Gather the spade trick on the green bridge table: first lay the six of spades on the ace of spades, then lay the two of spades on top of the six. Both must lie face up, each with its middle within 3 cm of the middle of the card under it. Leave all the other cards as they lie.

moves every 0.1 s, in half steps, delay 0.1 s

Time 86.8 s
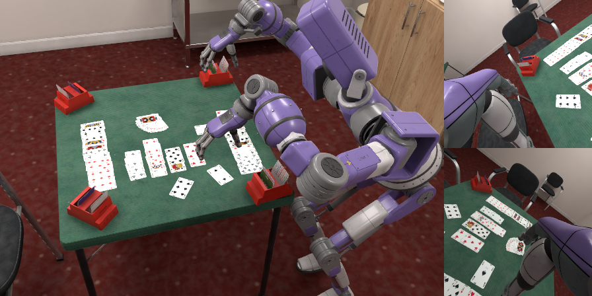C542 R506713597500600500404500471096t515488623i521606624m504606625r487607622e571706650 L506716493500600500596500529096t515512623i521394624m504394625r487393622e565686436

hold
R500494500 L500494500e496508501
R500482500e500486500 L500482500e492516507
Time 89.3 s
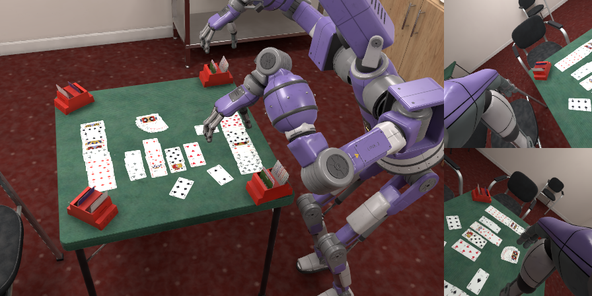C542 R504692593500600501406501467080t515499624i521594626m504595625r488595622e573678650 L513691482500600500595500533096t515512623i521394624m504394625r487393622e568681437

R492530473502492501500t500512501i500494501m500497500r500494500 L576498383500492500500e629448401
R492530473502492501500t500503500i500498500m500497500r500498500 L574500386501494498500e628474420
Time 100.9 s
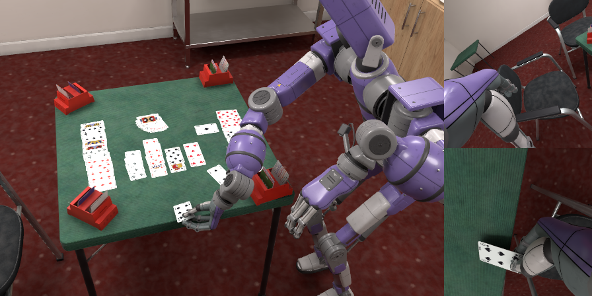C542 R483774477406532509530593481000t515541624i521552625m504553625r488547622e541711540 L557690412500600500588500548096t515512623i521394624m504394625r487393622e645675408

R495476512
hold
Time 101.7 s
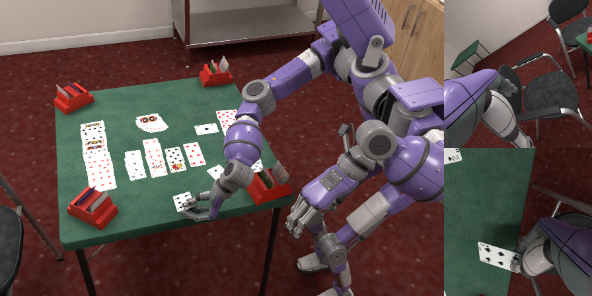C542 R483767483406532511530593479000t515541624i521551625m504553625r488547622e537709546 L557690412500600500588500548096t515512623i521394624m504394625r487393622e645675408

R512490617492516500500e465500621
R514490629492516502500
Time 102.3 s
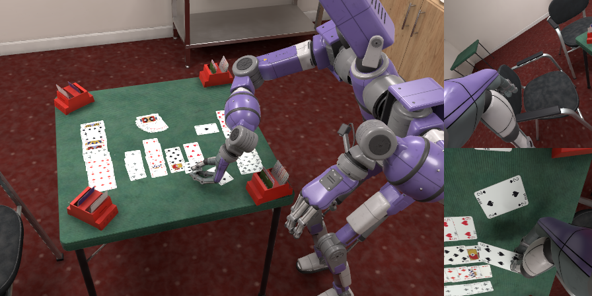C542 R487764521408532522524591466000t515541624i521551625m504553625r488547622e530710583 L557690412500600500588500548096t515512623i521394624m504394625r487393622e644675408

R515498633494514502500e528482619
R515498633494514502500e535474617
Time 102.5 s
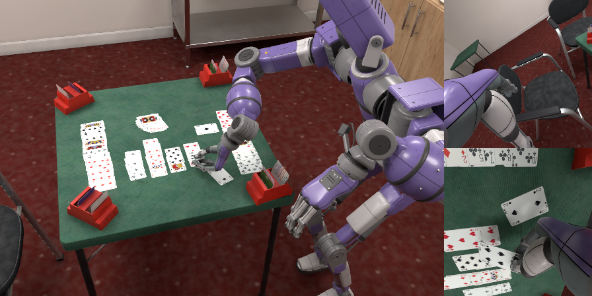C542 R489764532409533525523590464000t515541624i521551625m504553625r488547622e532709597 L557690412500600500588500548096t515512623i521394624m504394625r487393622e644675408

R515500633494514502500
R515504631494514502500
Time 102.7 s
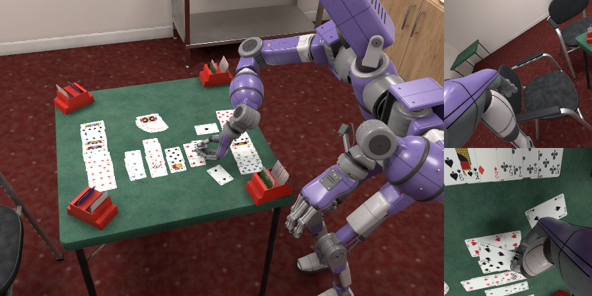C542 R491763550410533529520589460000t515541624i521551625m504553625r488547622e536706609 L557690412500600500588500548096t515512623i521394624m504394625r487393622e645675408

R514506629492514502500
R514510623494512502500
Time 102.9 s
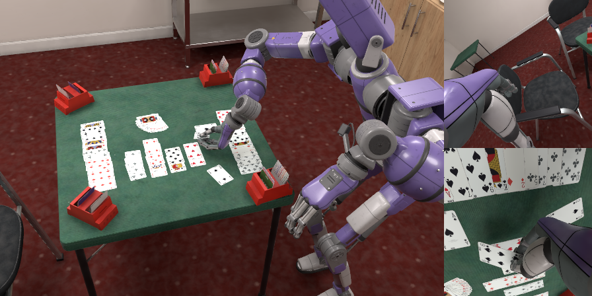C542 R492764563412533533517589457000t515541624i521551625m504553625r488547622e541704621 L557690412500600500588500548096t515512623i521394624m504394625r487393622e645675408

R513514611494510502500
R509522585496508501500
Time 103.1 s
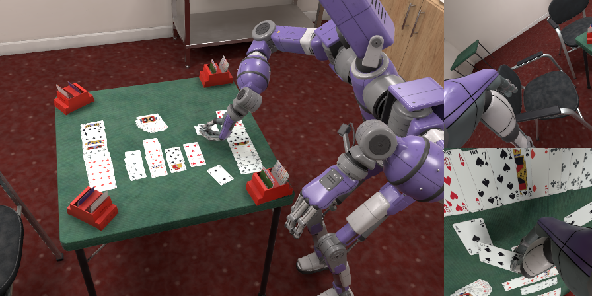C542 R494765576413534535515588454000t515541624i521551625m504553625r488547622e548700631 L557690412500600500588500548096t515512623i521394624m504394625r487393622e645675408

R507526557
R502526529i499493497m500498499
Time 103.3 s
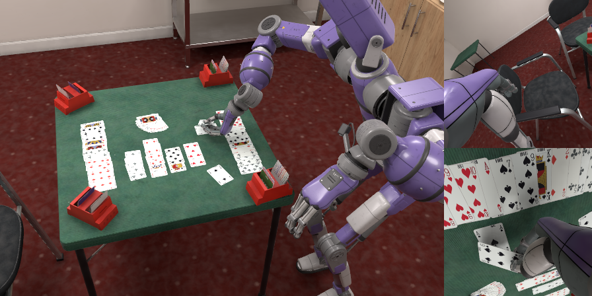C542 R495767584413534537513587452000t515541624i521551625m504553625r488547622e554698637 L557690412500600500588500548096t515512623i521394624m504394625r487393622e645675408

R502524512
hold
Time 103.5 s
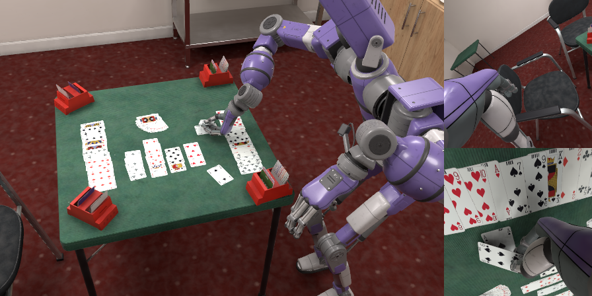C542 R495770586413534537513587452000t515541624i521551625m504553625r488547622e556698638 L557690412500600500588500548096t515512623i521394624m504394625r487393622e644675408

hold
R499500498
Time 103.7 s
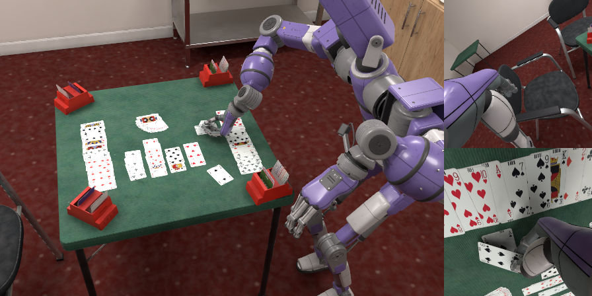C542 R495771586413534537513587452000t515541624i520551625m503553625r488547622e556698638 L557690412500600500588500548096t515512623i521394624m504394625r487393622e644675408

hold
hold
hold
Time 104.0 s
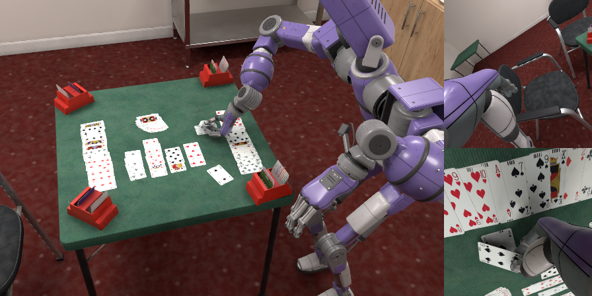C542 R495771586413534537513587452000t515541624i520551625m503553625r488547622e556698638 L557690412500600500588500548096t515512623i521394624m504394625r487393622e644675408

R500502500t501505499i500496499m500499500
R500504500498500499500t500501500i500499500m500499500
R500504500494500500500t500499500i500501500m500501500r500501500
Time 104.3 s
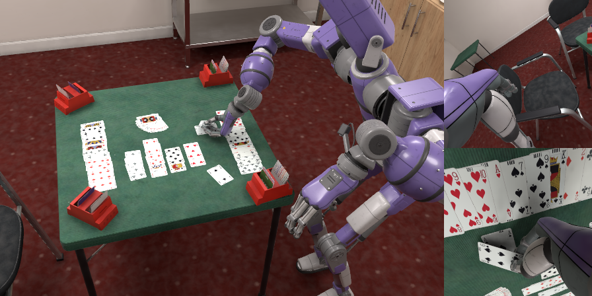C542 R495771586413534537513587453000t515541624i520551625m503553625r488547622e556698638 L557690412500600500588500548096t515512623i521394624m504394625r487393622e644675408

R501500502489500499500t500499500i500502500m500502500r500502500
R501498502483500499500t500498500i500503500m500503500r500503500
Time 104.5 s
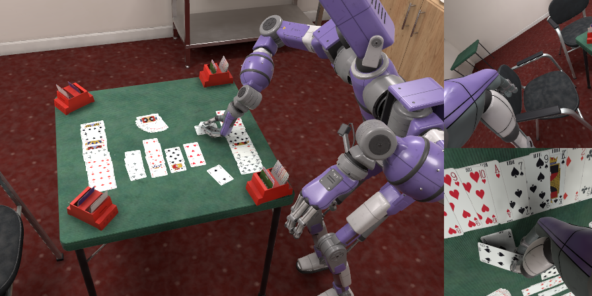C542 R495772586414534537514586452000t515540624i521552626m503553625r488547622e556698638 L557690412500600500588500548096t515512623i521394624m504394625r487393622e644675408

R499498498477500501500t500497500i500503500m500503500r500504500
R500498492477500501500t500491500i500510500m500508500r500513500
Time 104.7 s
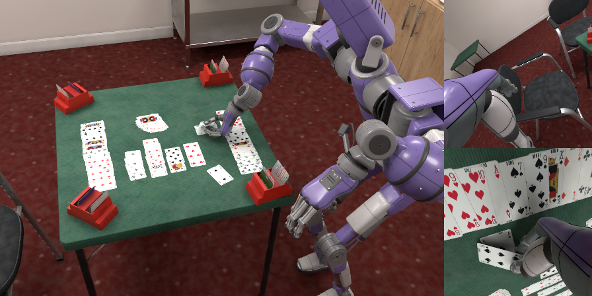C542 R495772586414536535514584448000t514539624i521553626m503554625r488548622e558697639 L557690412500600500588500548096t515512623i521394624m504394625r487393622e644675408

R501498483479500500500t500486500i500515500m500513500r500516500
R501496470485500498500t501483500i500518500m501513500r500518500
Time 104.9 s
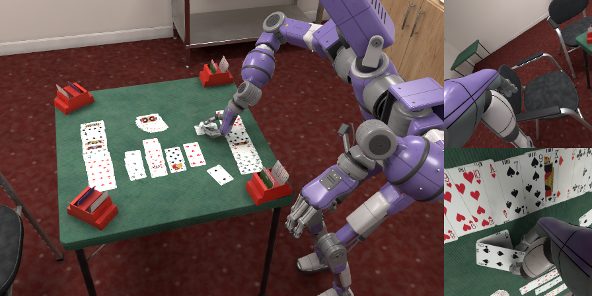C542 R495772586414539532513579441004t514537624i521555626m503556625r488551622e559696641 L557690412500600500588500548096t515512623i521394624m504394625r487393622e644675408

R500490458489500499500t501481500i500519500m501515500r500517500
R500478450494500500500t500481500i500518500m500516500r500518500
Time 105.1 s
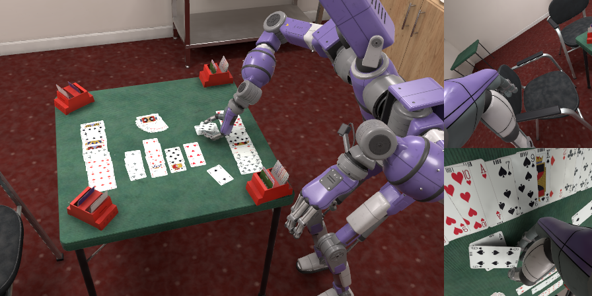C542 R495772584414541530514575435021t514528624i521565626m503565625r488562622e559696641 L557690412500600500588500548096t515512623i521394624m504394625r487393622e644675408

R500466452t500488500m500515500e476500482
R502452466m500510500r500511500
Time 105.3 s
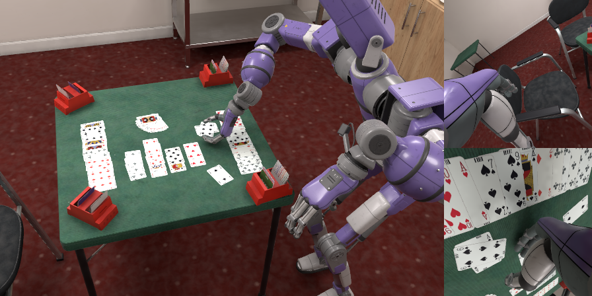C542 R495770577414542528514573433048t515514625i521579626m504576625r488575622e557697639 L557690412500600500588500548096t515512623i521394624m504394625r487393622e644675408

R502446479t500498500
R502462491
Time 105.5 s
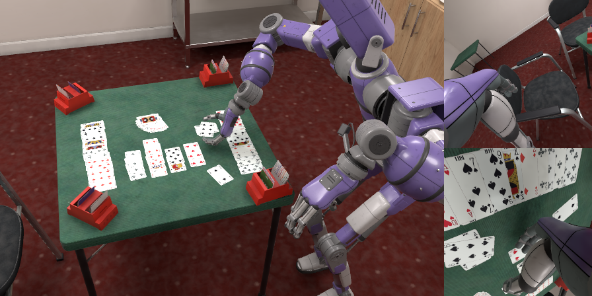C542 R495765573414542528514573433061t515509625i521585626m504584625r488583622e555696638 L557690412500600500588500548096t515512623i521394624m504394625r487393622e644675408

hold
hold
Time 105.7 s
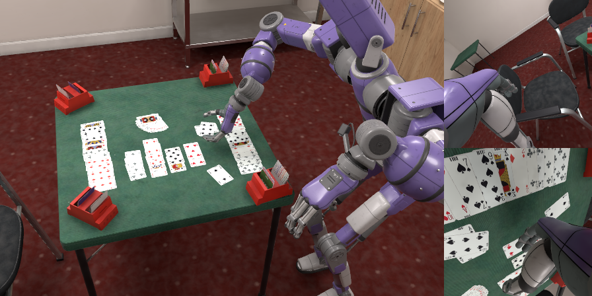C542 R496760572414543528514573433063t515508625i521585626m504586625r487586622e555695638 L557690412500600500588500548096t515512623i521394624m504394625r487393622e644675408

hold
R500486494484512494500
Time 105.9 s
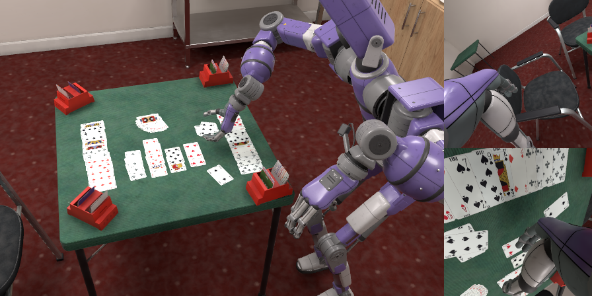C542 R496760572414542528514573433063t515508625i521585626m504586625r487586622e555695638 L557690412500600500588500548096t515512623i521394624m504394625r487393622e645675408

R502472487466524485500
R506468477453538475500
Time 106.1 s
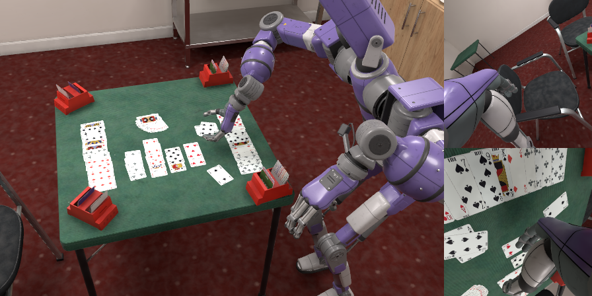C542 R496759572415545529513570430063t515508625i521585626m504586625r487586622e555695638 L557690412500600500588500548096t515512623i521394624m504394625r487393622e645675408

R512476469444548467500
R514490464442552461500
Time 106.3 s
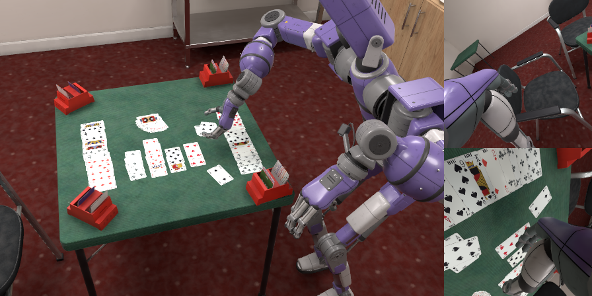C542 R497756570423556531508556418063t515508625i521585626m504586625r487586622e556693639 L557690412500600500588500548096t515512623i521394624m504394625r487393622e645675408

R514502462446552458500
R515512458449554455500
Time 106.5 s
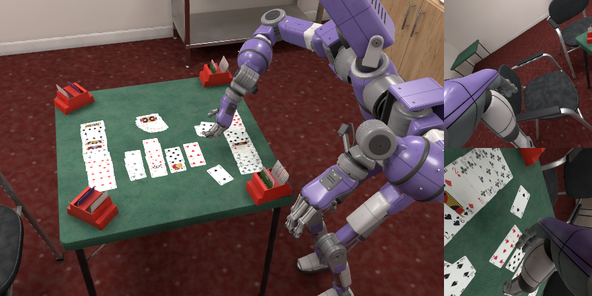C542 R499755566438572530498537407063t515508625i521585626m504586625r487586622e556693639 L557690412500600500588500548096t515512623i521394624m504394625r487393622e645675408

R516522457452554452500e485510486
R515536460461548455500
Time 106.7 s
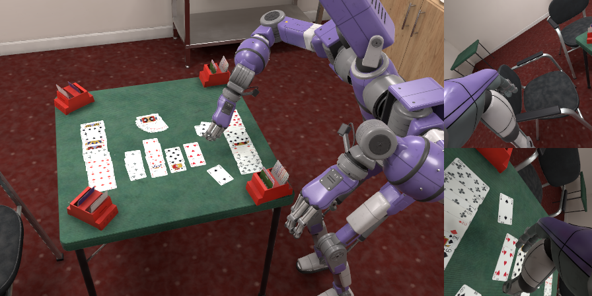C542 R500756563451583527488524404063t515508625i521585626m504586625r487586622e555694638 L557690412500600500588500548096t515512623i521394624m504394625r487393622e644675408

R513544467472540462500
R510548476483524478500
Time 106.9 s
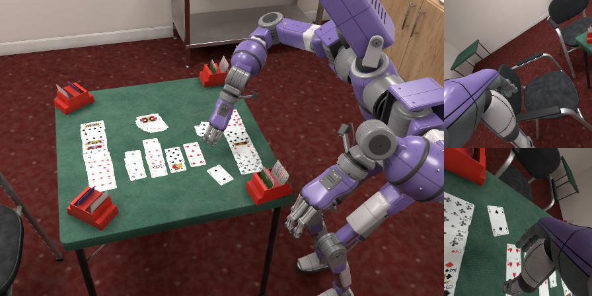C542 R503761557476595518469510405063t515508625i521585626m504586625r487586622e553695636 L557690412500600500588500548096t515512623i521394624m504394625r487393622e644675408

R506542486
R505526494
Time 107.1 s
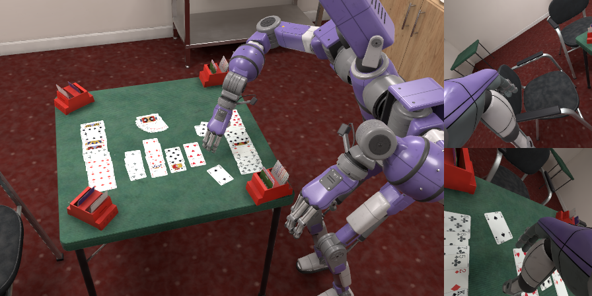C542 R505766554487598513461507408063t515508625i521585626m504586625r487586622e552698635 L557690412500600500588500548096t515512623i521394624m504394625r487393622e644675408

R502510499
hold
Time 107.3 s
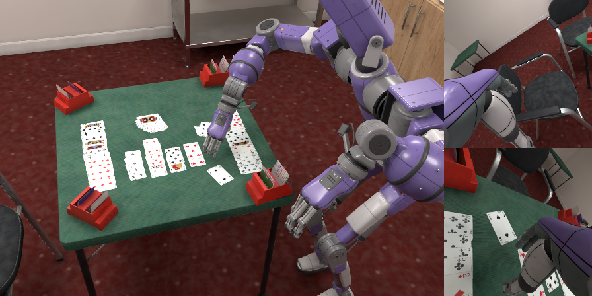C542 R505769553487598513460507409063t515508625i521585626m504586625r487586622e552700634 L557690412500600500588500548096t515512623i521394624m504394625r487393622e644675408

hold
R501520498
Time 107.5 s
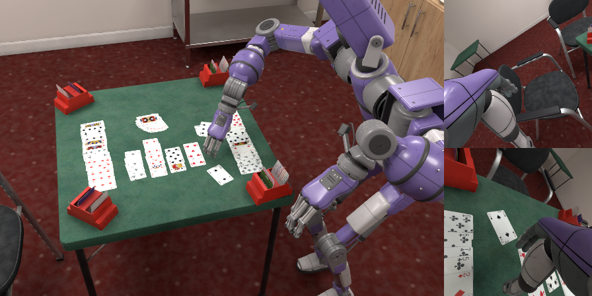C542 R505769553487598513460507408063t515508625i521585626m504586625r487586622e552700634 L557690412500600500588500548096t515512623i521394624m504394625r487393622e644675408

R503538495
R505542494
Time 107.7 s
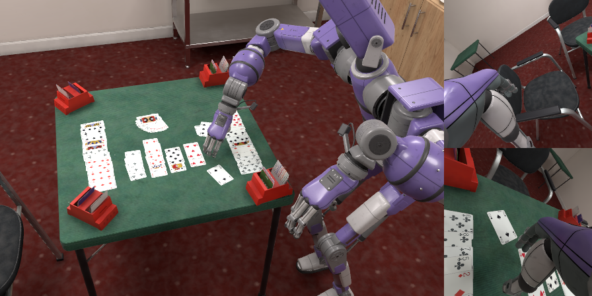C542 R505769553487598513460507408063t515508625i521585626m504586625r487586622e552700634 L557690412500600500588500548096t515512623i521394624m504394625r487393622e644675408

R505530496
R515514487
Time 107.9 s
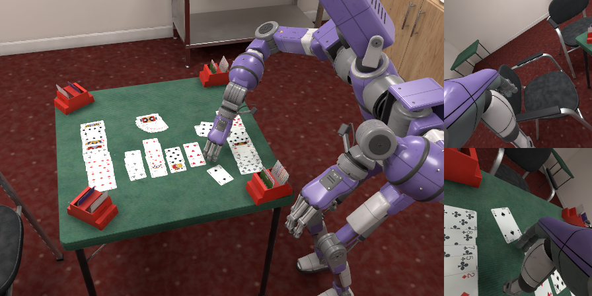C542 R505774553487598513460507408063t515508625i521585626m504586625r487586622e551703632 L557690412500600500588500548096t515512623i521394624m504394625r487393622e644675408

R528504475
R550504451i501502500
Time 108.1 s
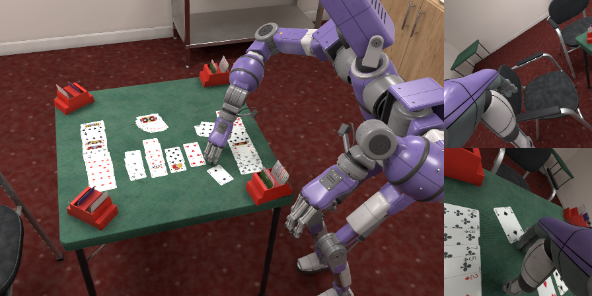C542 R506776552487598513460506408063t515508625i520585625m504586625r487586622e551704632 L557690412500600500588500548096t515512623i521394624m504394625r487393622e644675408

R562504435
R559504419i502502500e477538453
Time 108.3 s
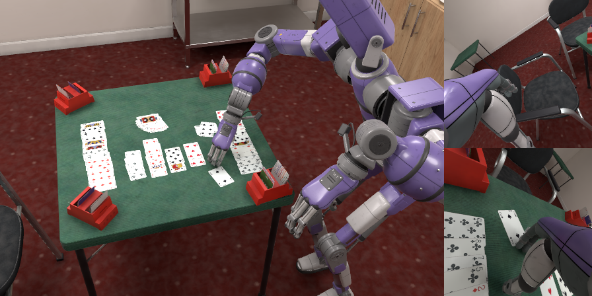C542 R511776547486598513460506408063t515507625i520585625m504586625r487586622e551706631 L557690412500600500588500548096t515512623i521394624m504394625r487393622e644675408

R547504413502502499500
R534504419502516499500i502503500
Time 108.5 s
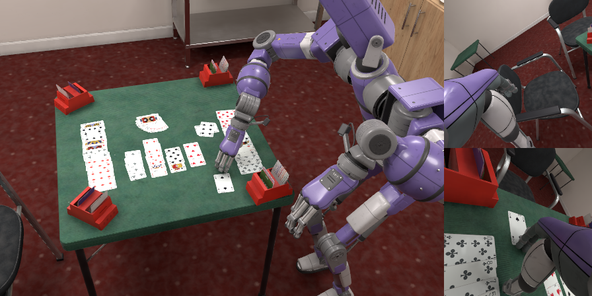C542 R516776541486598512460506408063t515507625i520585625m504586625r487586622e549710626 L557690412500600500588500548096t515512623i521394624m504394625r487393622e644675408

R525504432501530498500i502503500
R516504457502524499500i502504500
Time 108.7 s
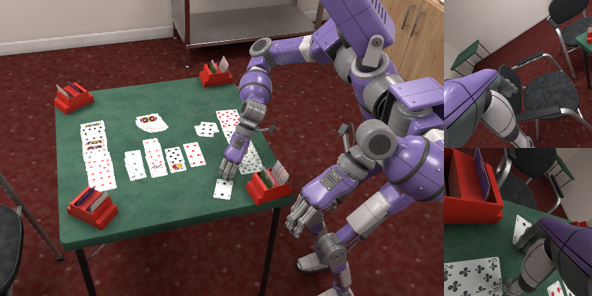C542 R520776531487598513456506410062t515508625i520584625m504586625r487586622e547714620 L557690412500600500588500548096t515512623i521394624m504394625r487393622e645675408

R506504484502510499500i502504500
R501504498i502505500
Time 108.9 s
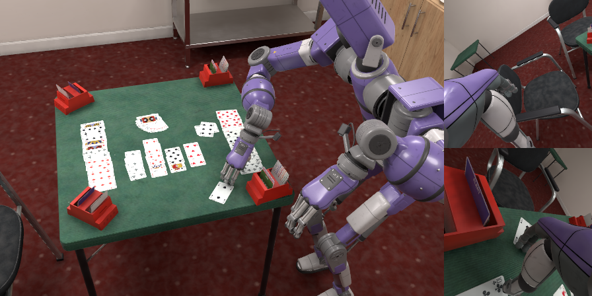C542 R522776526489598514448506415062t515508625i521584625m504586625r487586622e546719614 L557690412500600500588500548096t515512623i521394624m504394625r487393622e645675408

hold
R497504503i501505500
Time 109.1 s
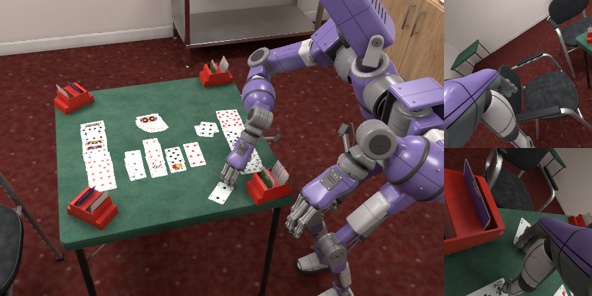C542 R522776525489598514447506415063t515508625i522585625m504586625r487586622e546719614 L557690412500600500588500548096t515512623i521394624m504394625r487393622e645675408

R479504515502504499500
R457504523502506499500i500504500
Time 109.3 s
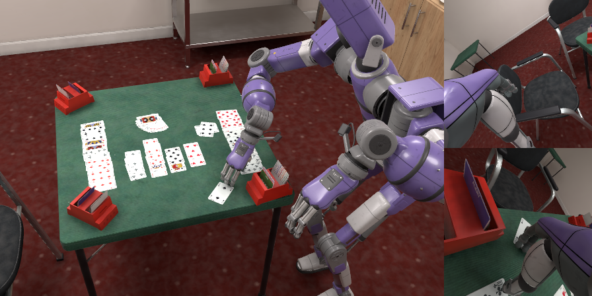C542 R522776525489598514447506415063t515508625i522585625m504586625r487586622e546719614 L557690412500600500588500548096t515512623i521394624m504394625r487393622e645675408

R453504510502496499500
R459504487502486499500i499501501
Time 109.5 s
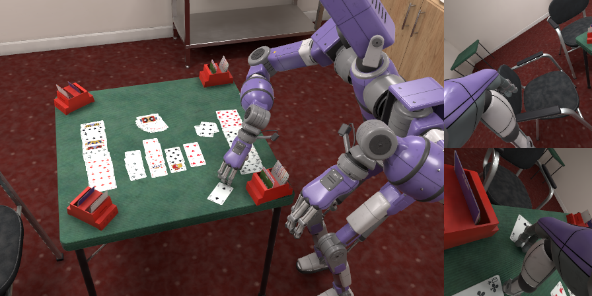C542 R520776527489598515446506416064t515508625i523588625m504586625r487586622e546718615 L557690412500600500588500548096t515512623i521394624m504394625r487393622e645675408

R463504467502478499500i498500501
R462504457502474499500
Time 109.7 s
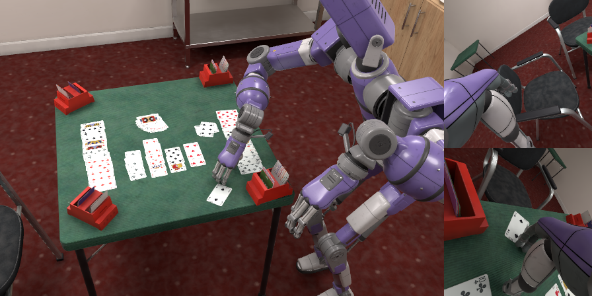C542 R514776526488598514450506414064t515508625i522587625m504586625r487586622e544717614 L557690412500600500588500548096t515512623i521394624m504394625r487393622e645675408

R465506452502482499500i499503500
R472506450e474500449
